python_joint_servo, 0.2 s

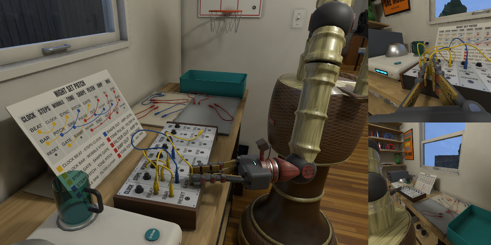R joints -58 42 64 48 -122 76 -23, 614 498 928, 100 4 0, 4 -100 3, 8. Torso joints 286. Base. Camera 687 1012 1318, -7 -90 -42, -100 8 0
arm.servo_j([-1.009, 0.726, 1.121, 0.839, -2.123, 1.325, -0.405])
arm.gripper.move(0.008)
torso.move(0.286)
base.move(0.000, 0.000, 0.000)

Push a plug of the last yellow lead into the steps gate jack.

arm.servo_j([-1.009, 0.716, 1.126, 0.848, -2.123, 1.314, -0.402])
arm.gripper.move(0.023)
